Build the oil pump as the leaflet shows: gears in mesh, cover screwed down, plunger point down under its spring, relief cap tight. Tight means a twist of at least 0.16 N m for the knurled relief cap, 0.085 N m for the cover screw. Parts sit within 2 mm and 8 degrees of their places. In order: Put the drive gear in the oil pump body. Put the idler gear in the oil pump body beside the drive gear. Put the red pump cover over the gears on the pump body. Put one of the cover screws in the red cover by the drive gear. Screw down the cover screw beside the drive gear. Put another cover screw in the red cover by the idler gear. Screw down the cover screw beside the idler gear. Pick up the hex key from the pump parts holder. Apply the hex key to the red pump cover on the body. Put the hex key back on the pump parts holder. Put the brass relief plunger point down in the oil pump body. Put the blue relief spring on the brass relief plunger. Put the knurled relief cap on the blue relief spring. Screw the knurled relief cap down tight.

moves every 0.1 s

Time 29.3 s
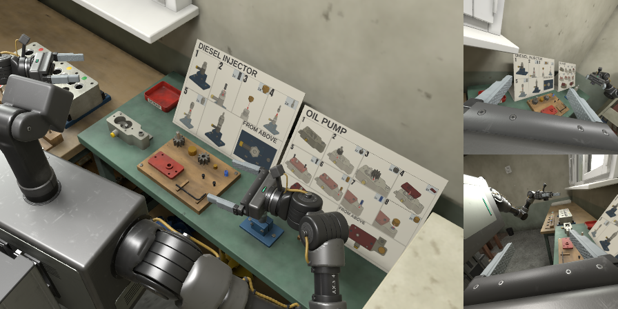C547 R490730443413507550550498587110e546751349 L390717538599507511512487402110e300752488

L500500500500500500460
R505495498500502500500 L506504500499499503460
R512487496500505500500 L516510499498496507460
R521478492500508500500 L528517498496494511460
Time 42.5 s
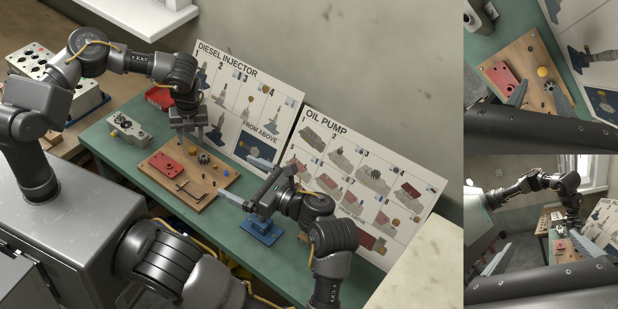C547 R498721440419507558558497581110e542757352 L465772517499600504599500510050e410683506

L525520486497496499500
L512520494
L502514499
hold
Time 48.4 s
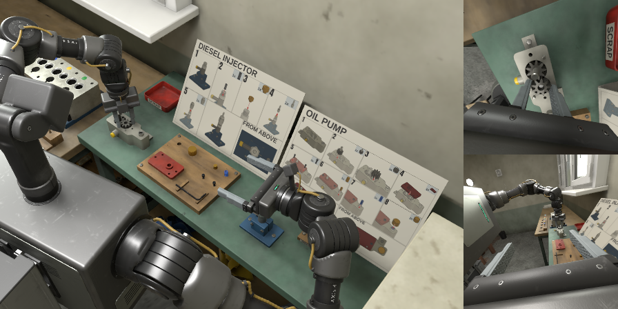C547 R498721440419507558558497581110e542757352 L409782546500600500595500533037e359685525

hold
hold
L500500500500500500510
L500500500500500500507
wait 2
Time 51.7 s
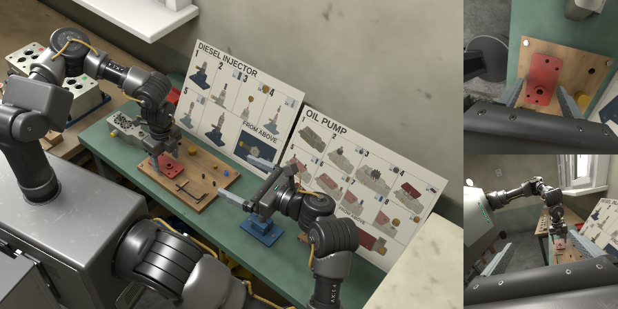C547 R498721440419507558558498581110e542757352 L446785504499600500566500575068e393689517

L500510500
L500506500
L500503500
hold
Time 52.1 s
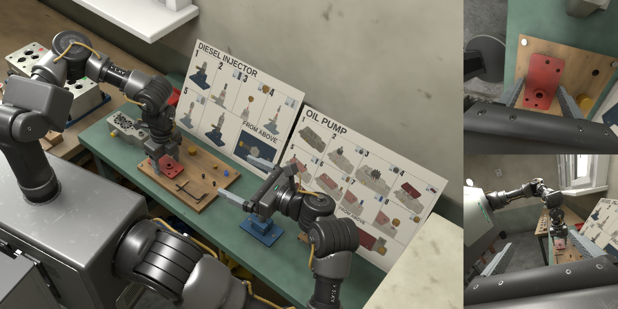C547 R498721440419507558558498581110e542757352 L446788504500600500566500575068e393691517

L499500500500500500460
L499499500500500500460
L500499500500500500460
L500500500500500500460
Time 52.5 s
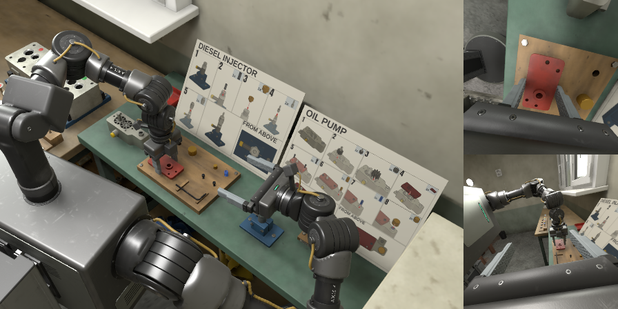C547 R498721440419507558558497581110e542757352 L446788504499600500566500575058e393691517

L500500500500500500490
L500500500500500500490
L500500500500500500490
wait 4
L500490500500505500500
L500479500500513500500
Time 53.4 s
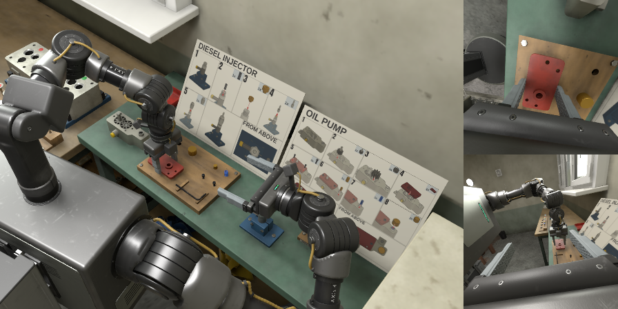C547 R498721440419507558558498581110e542757352 L446787504499600500568501574058e393691517

L500467501500527499500e497470497
L497462502500540500500e495465496
L492465508500548500500e490465497
L486474515500550500500e483472500
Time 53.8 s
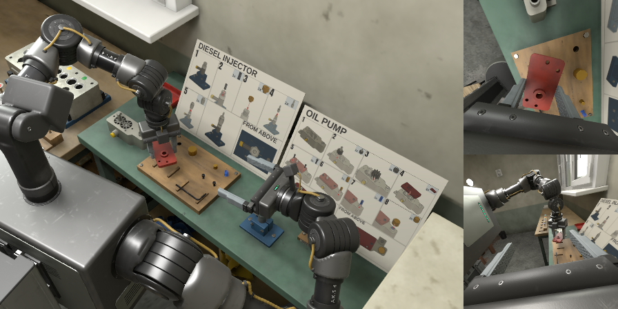C547 R498721440419507558558497581110e542757352 L444773506500600500596500526058e391679516

L481484521500550500500e480478502
L478491524500551500500e479484503
L476495526500550500500e479487503
L474497529500550500500e477488503
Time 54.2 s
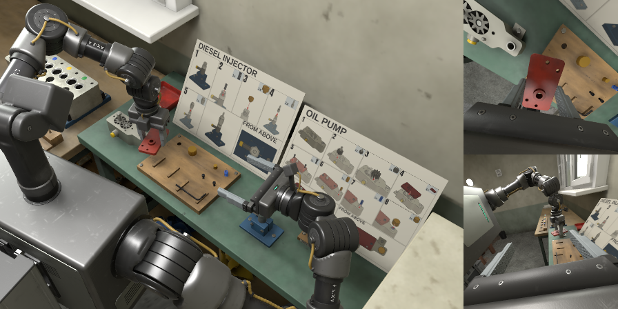C547 R498721440419507558558498581110e542757352 L437770514500600500594500467058e383672517

L473497530500550500500e476489503
L472498531501550500500e474495505
L472498531501550500500e472502507
L471498532500551500500e471507508
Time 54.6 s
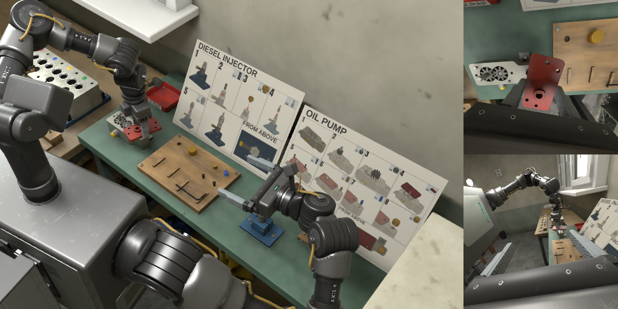C547 R498721440419507558558497581110e542757352 L425770528500600500545500411058e373670519

L471499531500550500500e472511508
L472498531500550500500e474508506
L473499529500551500500e477506504
L475499527500551500500e480506503
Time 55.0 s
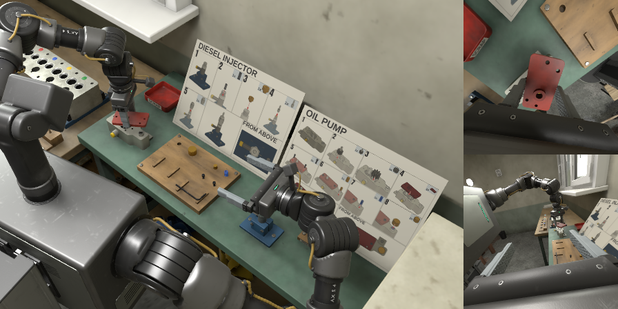C547 R498721440419507558558498581110e542757352 L414770540500600500479500402058e362673522

L478500523501549500500e484507503
L481501520501545500500
L485504517500529500500
L488506514500512500500
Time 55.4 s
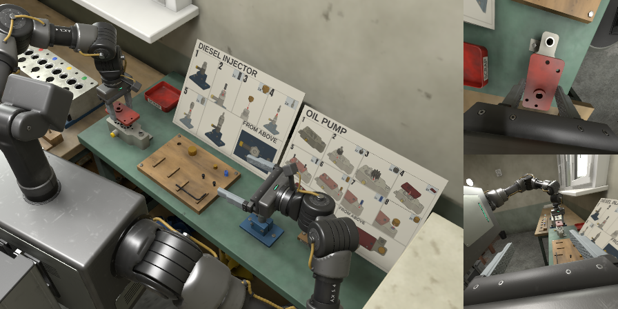C547 R498721440419507558558497581110e542757352 L407772548500600500434500425058e357675523

L493505508e496508502
hold
hold
hold
L500498499500501500500
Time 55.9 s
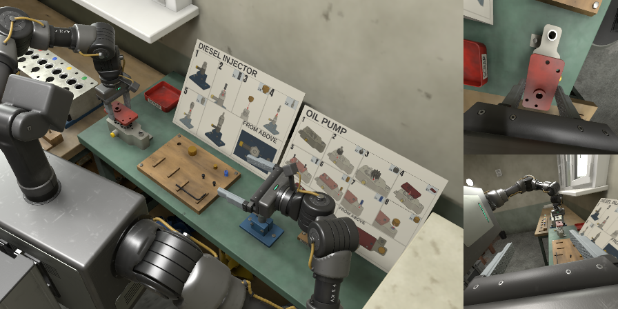C547 R498721440419507558558498581110e542757352 L405773550500600500434500425058e356677523

hold
L500502500
L500508500
L500514499
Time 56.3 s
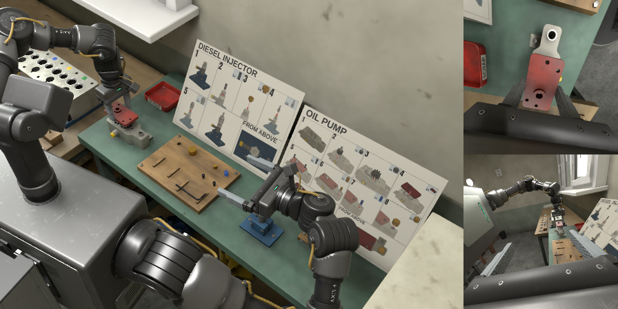C547 R498721440419507558558497581110e542757352 L406775550500600500433500426058e356678523

L500517500
L500517499
L500513500
L500508499
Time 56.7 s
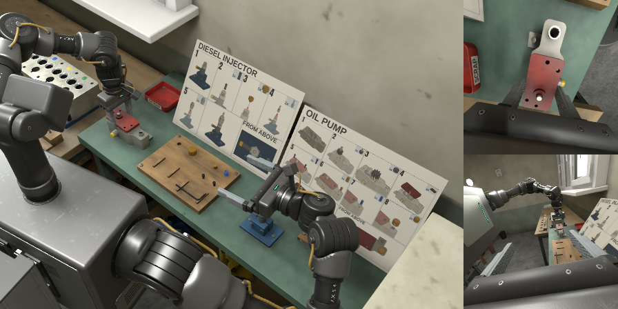C547 R498721440419507558558498581110e542757352 L405781550500600500433500425058e357683524

hold
hold
L500501500500500500510
L500500500500500500508
hold
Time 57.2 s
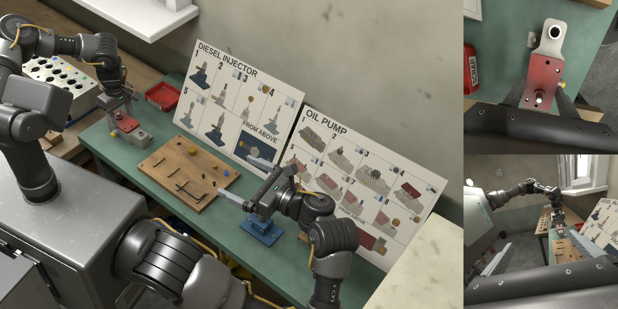C547 R498721440419507558558497581110e542757352 L405782550500600500433500426060e358683524

hold
hold
hold
hold
L500490500500494500500
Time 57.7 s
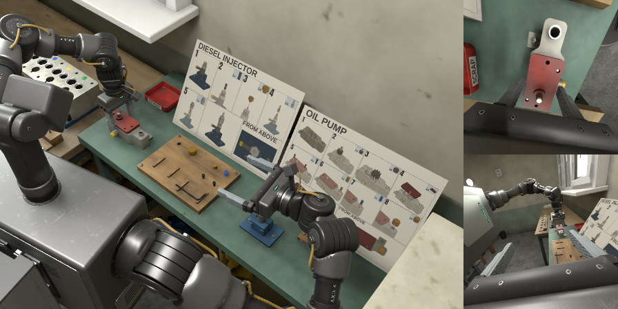C547 R498721440419507558558497581110e542757352 L406782550500600500433500426066e358683524

L501481499500486500460
L508474493500470500460
L517476485500456500460
L531483475500447500469
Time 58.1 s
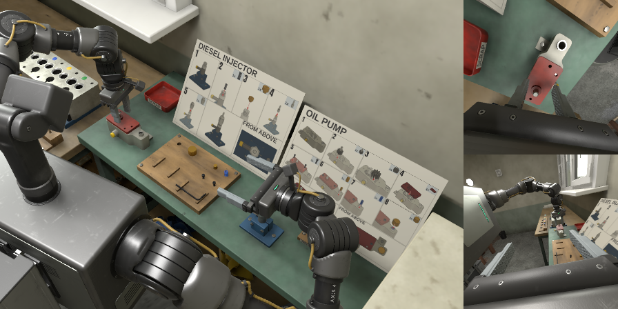C547 R498721440419507558558497581110e542757352 L408774547500600500464500407039e357680524

L542491467500446500500
L548498462500448500500e539499496
L550500460500450500500e543498494
L551500459500450500500e547498491
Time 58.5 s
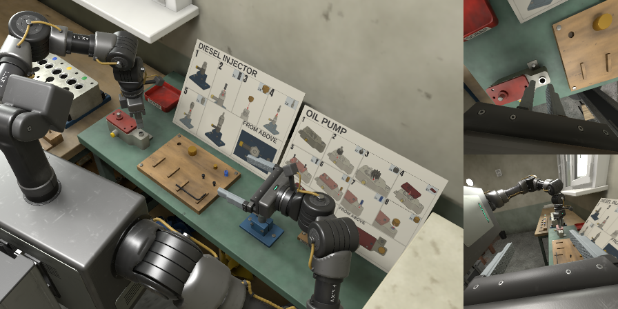C547 R498721440419507558558498581110e542757352 L426772533500600501533501406022e370680522

L551500458499450500500e548500489
L551500459499451500500e550498485
L551500459500451500500e550498482
L552500458500451500500e551502479
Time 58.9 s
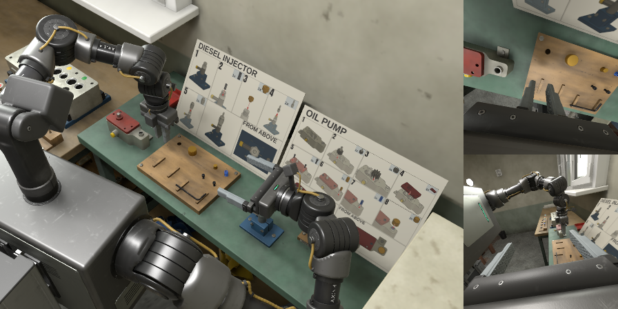C547 R498721440419507558558497581110e542757352 L443772519499600500579500439022e390680517

L551500459500451499500e550502476
L550501459500450499500e549504473
L548504461500450500500e548505470
L541513467500458500500e542514473
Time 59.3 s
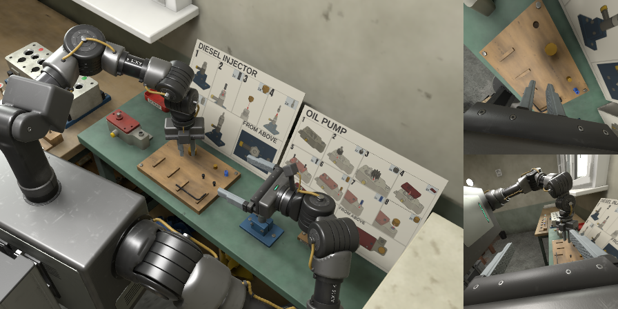C547 R498721440419507558558498581110e542757352 L465772501500600500599500510022e409681506

L532521475500470500500e532520479
L518525486500484499500e519521488
L507523495
L500515499
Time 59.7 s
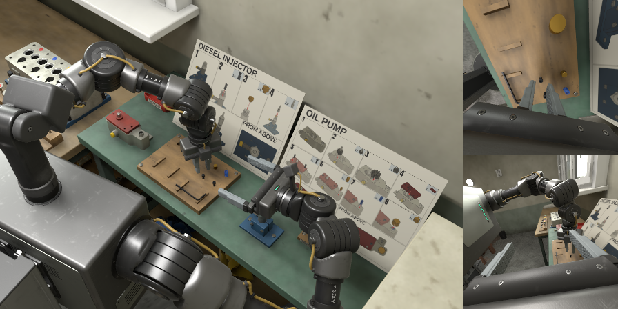C547 R498721440419507558558498581110e542757352 L474780494500600500593500537022e418689500

hold
L500500500
hold
hold
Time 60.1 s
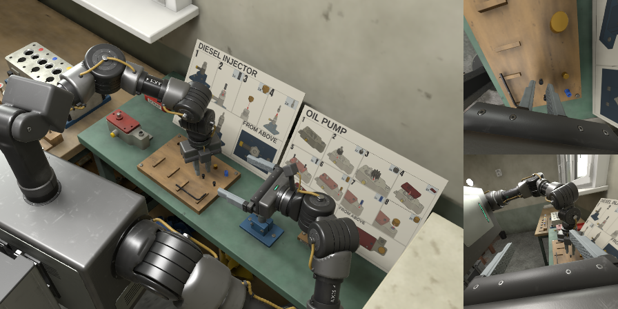C547 R498721440419507558558497581110e542757352 L474782494500600500593500537022e418690500

L500506500
L500511500
L500514499
L500511500
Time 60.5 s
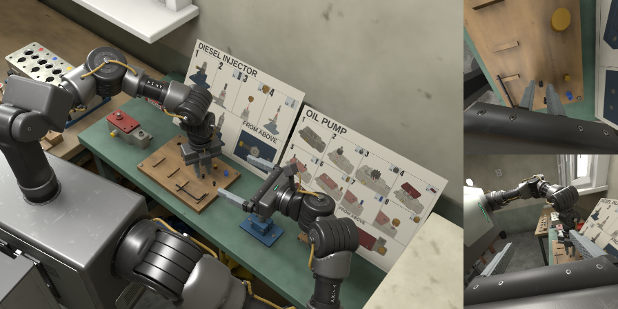C547 R498721440419507558558498581110e542757352 L474786494500600500593500537022e419692500

L500507500
hold
hold
L500499500500500500478
hold
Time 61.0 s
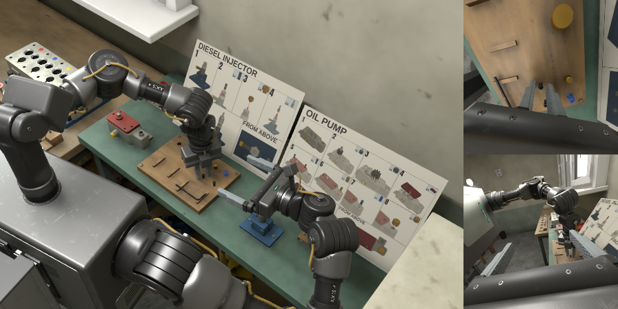C547 R498721440419507558558497581110e542757352 L475788494500600500593500537022e419694500

hold
hold
hold
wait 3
L499489500500497500500
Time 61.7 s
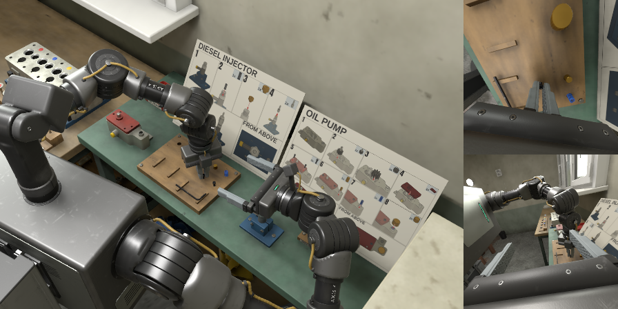C547 R498721440419507558558497581110e542757352 L475788494500600500593500537008e419694500

L499476500500491500500
L499461501500475500500e495474501
L495454503500459500500e492465501
L483458514500449500500e481462508
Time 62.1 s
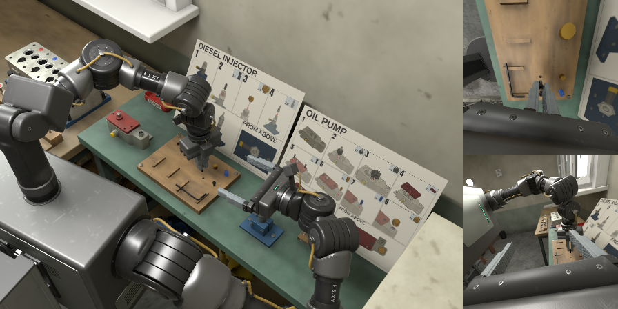C547 R498721440419507558558497581110e542757352 L474775495500600500577499563008e417685501

L469468525499446500500e468469518
L456483535499448500500e458482526
L451493540499452500500e454489527
L449499541499456501500e452496526
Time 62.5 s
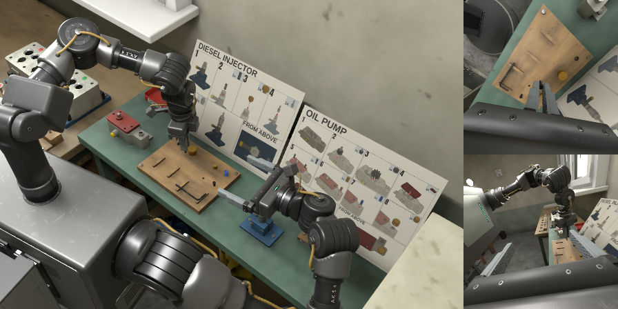C547 R498721440419507558558498581110e542757352 L459766506500600500519500598008e402676510

L449499541500457501500e451499524
L449500539500458500500e451503522
L449500540500458500500e451497517
L449500541500458500500e453499514
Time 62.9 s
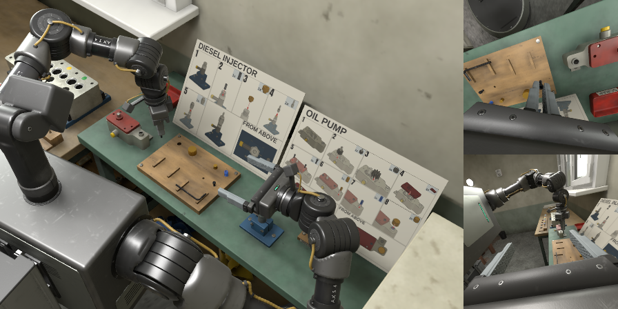C547 R498721440419507558558497581110e542757352 L440766522500600500462500592008e382675518

L449500541500458500500e455501511
L449500541500457500500e455505510
L449500541500458500500
L450499541500458501500
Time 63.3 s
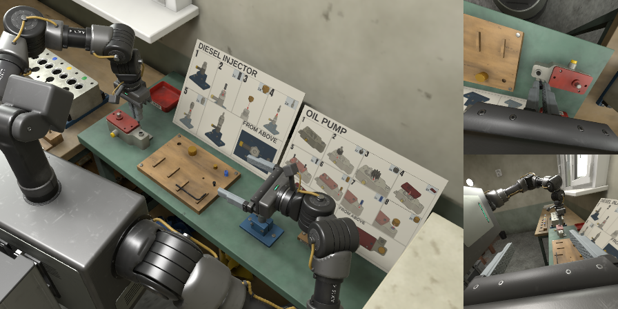C547 R498721440419507558558497581110e542757352 L420766538500600500418500557008e364677522

L449500540500458501500
L453503537501460500500
L459507533501465500500e474510502
L472512523500476500500e485508501
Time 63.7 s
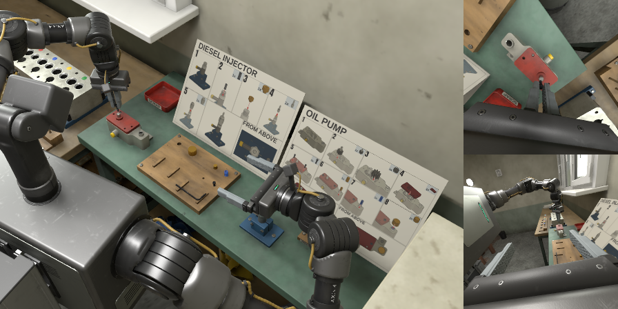C547 R498721440419507558558497581110e542757352 L402767553500600500400500506008e351681524

L484515513500488500500
L494511505501496501500
hold
L501500499500500500500
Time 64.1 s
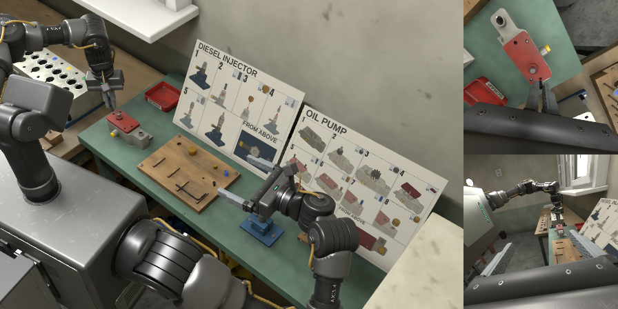C547 R498721440419507558558498581110e542757352 L397771557499600500400499495008e350683524

L500500499
hold
L500502500
L500506500
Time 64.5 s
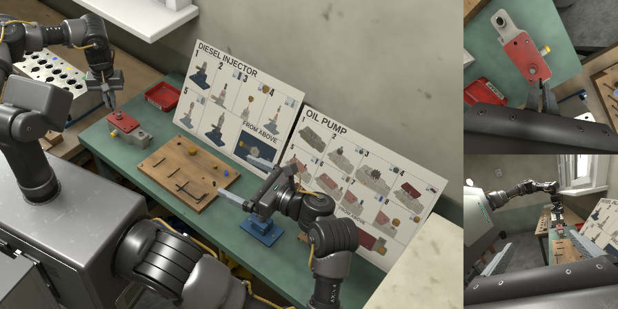C547 R498721440419507558558497581110e542757352 L397772557500600500400500495008e350683524

L500509500
L500510500
L500508500
hold
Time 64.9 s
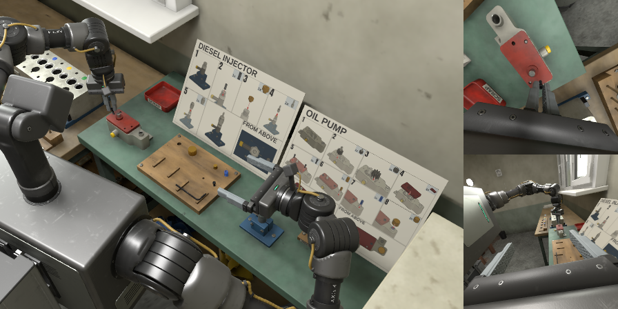C547 R498721440419507558558497581110e542757352 L397775557500600500400500495008e350685525

L500501500
hold
hold
L500504500
L500508500
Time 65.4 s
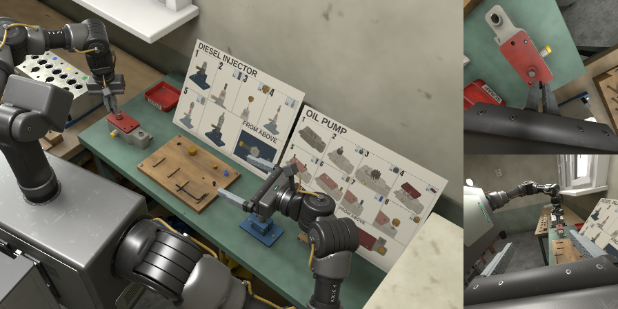C547 R498721440419507558558497581110e542757352 L397776557500600500400500495008e350686525

L500508500
hold
hold
hold
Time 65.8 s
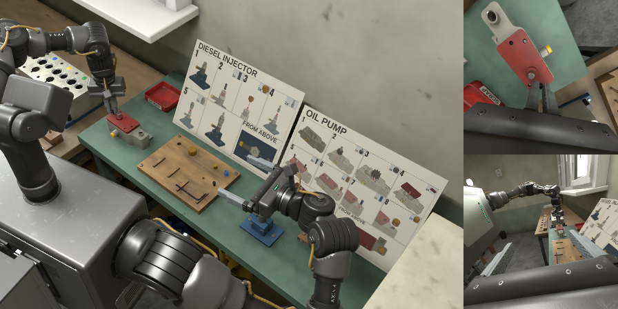C547 R498721440419507558558498581110e542757352 L397778557500600500400500495008e350687525

L500503500
L500505500
L500505500
hold
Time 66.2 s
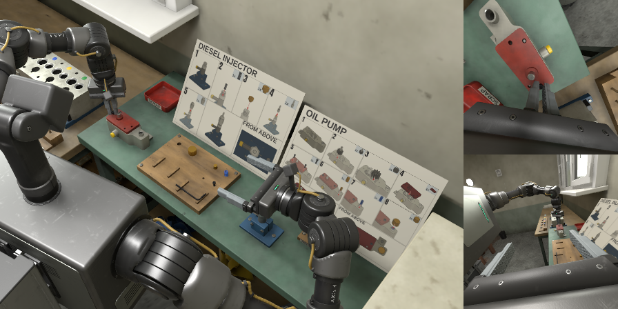C547 R498721440419507558558497581110e542757352 L398779557500600500400500495008e351688525

hold
L500501500500523500500
L500501500500546500500e502491499
L500501500500560500500
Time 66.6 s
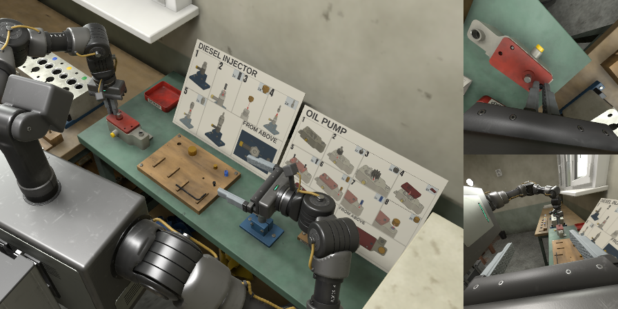C547 R498721440419507558558497581110e542757352 L398779557500600500406500533008e351687525

L499501500500561500500
L499501500500561500500
L499501500500561501500e501496499
L499501500500561501500e501501500
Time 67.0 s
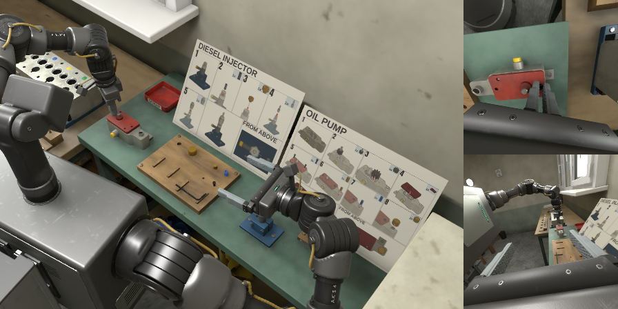C547 R498721440419507558558498581110e542757352 L398779557500600500461500592008e352684524

L498501500500561501500
R499499501 L498501500500561500500e499500500
L498501500500562500500
L498501501500561500500e498501500
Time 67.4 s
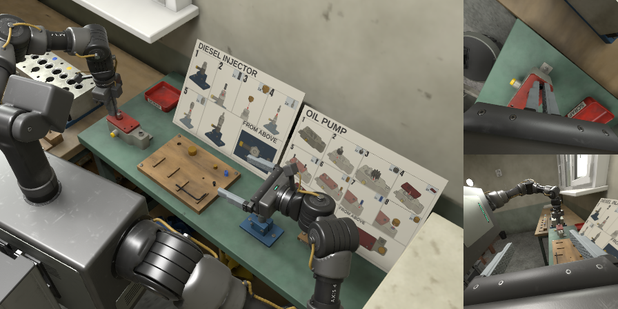C547 R498721440419507558558498581110e542757352 L398779556500600500531500595008e352683524

L498501501501561501500e500504501
L498501501501560501500
L498501501500560500500e499501500
L498501501500561500500
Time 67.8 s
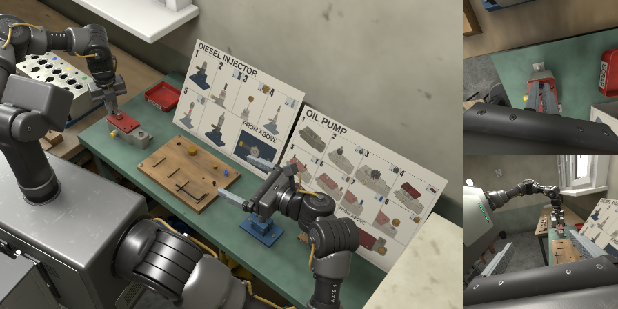C547 R498721440419507558558498581110e542757352 L398779556500600500595500532008e352684524

L499501501500562500500e499501500
R500500500 L499501501501561500500
L499501501501562500500e499505501
L500501501501561500500
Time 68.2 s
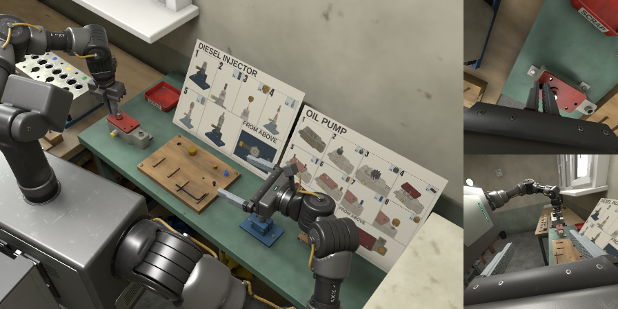C547 R498721440419507558558497581110e542757352 L397779556500600500588500452008e352683524

L500500501500561500500e499502500
L500500501500561500500
L500500501500561500500e500501500
L500500501500562500500e499500500
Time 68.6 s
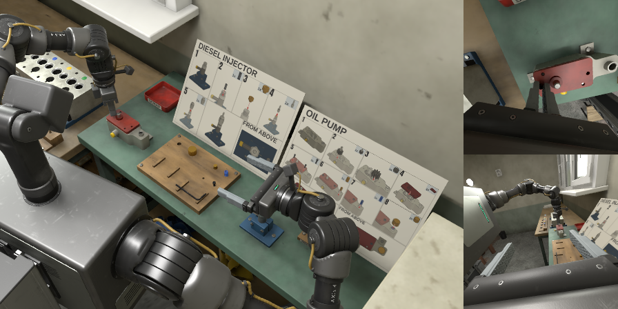C547 R498721440419507558558497581110e542757352 L397779556500600500524500403008e352683524

L500500501500561500500e500504501
L500500501501561500500
L500500500500561500500e500500500
L500500500500562500500
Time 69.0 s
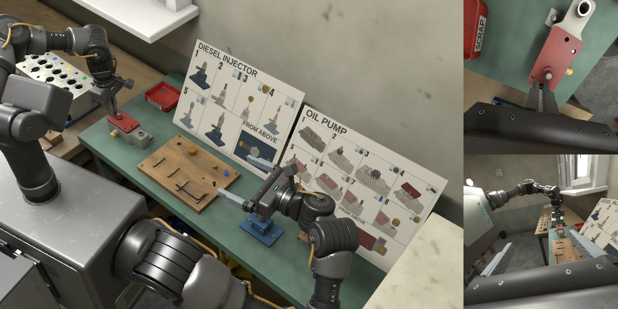C547 R498721440419507558558497581110e542757352 L397779557500600500445500417008e352684524

L500500500500557500500
L500500500500539500500
hold
hold
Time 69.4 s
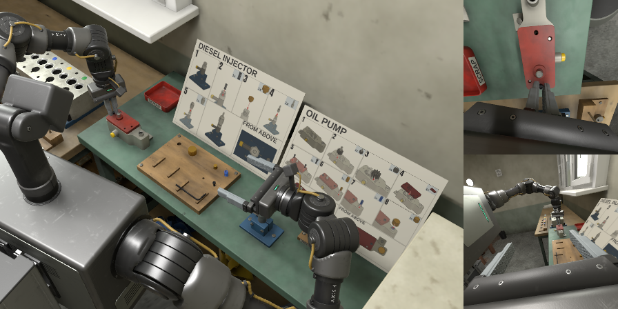C547 R498721440419507558558497581110e542757352 L397779557500600500414500449008e353682524

L500500500500500500500
hold
L500500500500500500510
L500500500500500500506
hold
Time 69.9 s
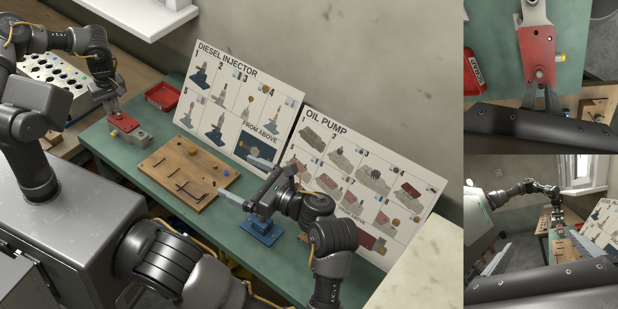C547 R498721440419507558558497581110e542757352 L397779557500600500414500449014e353682524

hold
L500498500500497500500
L500495499500491500500
L500495499500478500500
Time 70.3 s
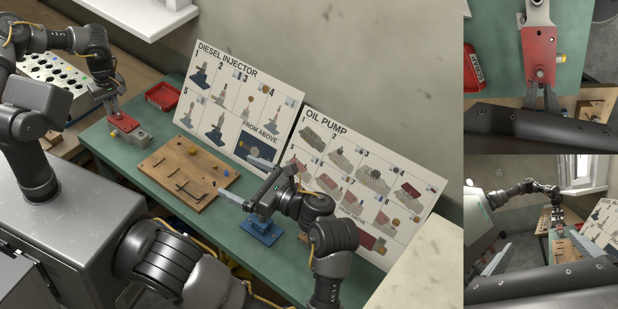C547 R498721440419507558558497581110e542757352 L397778557500600500418500442014e353682524

L500497499500460500500
L500499500500447500500
L500500500500442500500
L500500500500441500500
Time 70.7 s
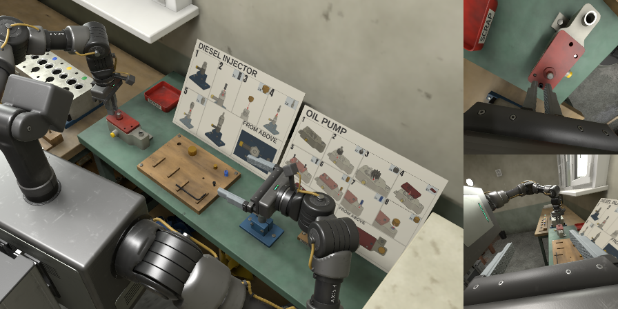C547 R498721440419507558558497581110e542757352 L398778557500600500474500403014e351685524

L500500500500441500500
L500500500500441500500
L500500500500441500500e499501500
L500500500500441500500
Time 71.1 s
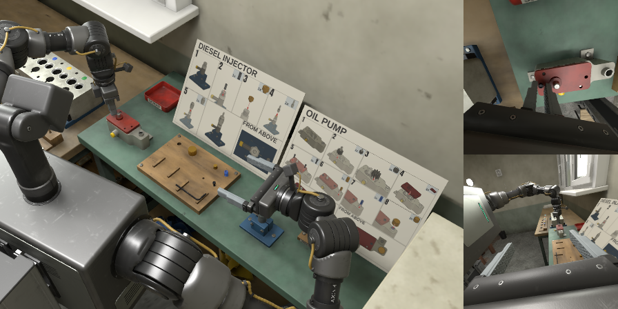C547 R498721440419507558558498581110e542757352 L397778557500600500551500414014e350688525

L500500500500441500500e502498500
L500500499500440500500
L500500500500441500500e501498500
L500500500500441500500e501500500
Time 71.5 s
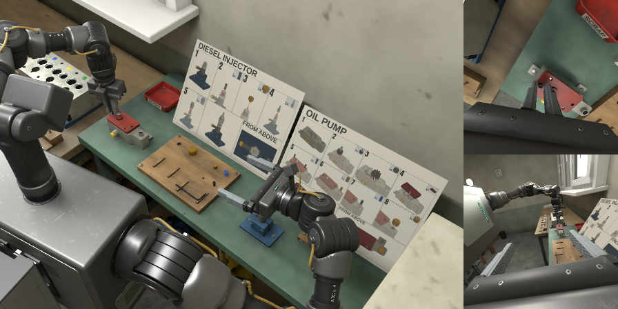C547 R498721440419507558558497581110e542757352 L398778557500600500597500477014e350688525

L500500500500442500500e501499500
L500500500500441500500e500500500
L499500500500441500500e501499500
L499500500500441500500e501499500
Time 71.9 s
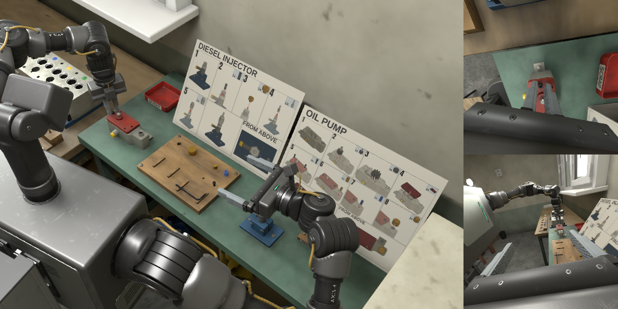C547 R498721440419507558558498581110e542757352 L397778557500600500584500554014e350688525

L500499499500441500500
L500499500500440500500e501500500
L500500500500441500500e501500500
L500500500500442500500e500495499
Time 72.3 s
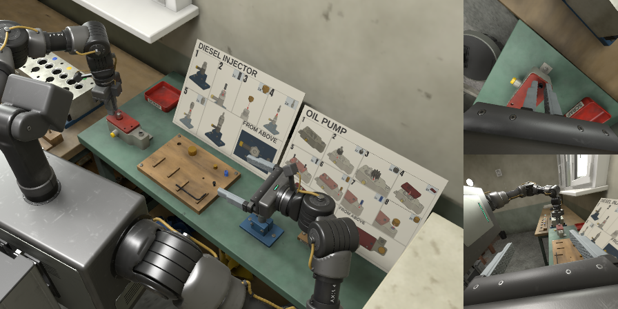C547 R498721440419507558558498581110e542757352 L398778557500600500520500598014e350688525

L500500500500441500500
L500500500500441500500e501500500
L500500500500441500500e499500500
L500501500500450500500
